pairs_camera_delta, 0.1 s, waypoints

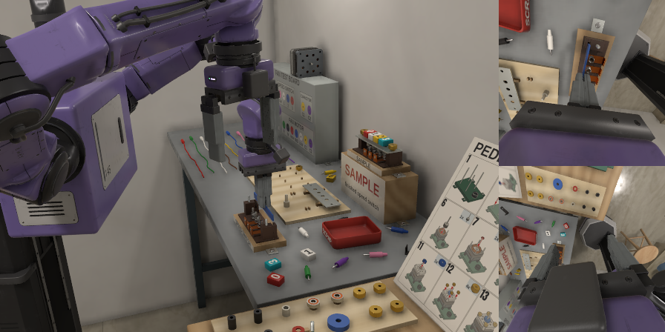R -7 -34 758, 7 94 35, -77 27 -58, 94. L 33 78 1120, 6 94 35, -96 15 -25, 2. Base. Camera 545, -6 -94 -35

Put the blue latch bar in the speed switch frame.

R: position x=+0 y=+0 z=+1 rotation rx=+0.3 ry=-0.4 rz=+0.0 | L: position x=+0 y=+8 z=+5 rotation rx=+0.1 ry=+0.0 rz=+0.1 grip=-2 | base forward=+0 left=+0 turn_left=+0.0
